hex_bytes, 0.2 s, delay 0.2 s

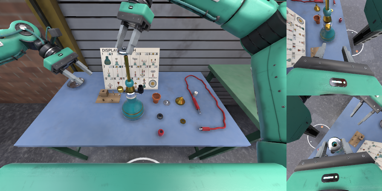R -66 137 344, -41 81 -41, -71 0 71, 51. L -259 261 343, 68 71 -19, -26 0 -96, 56. Base. Head 0 48. Camera 543, 0 75 67, 100 0 0

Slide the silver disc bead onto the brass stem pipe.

7A7810853800800800A0E8008008008008008007E4800800800800800
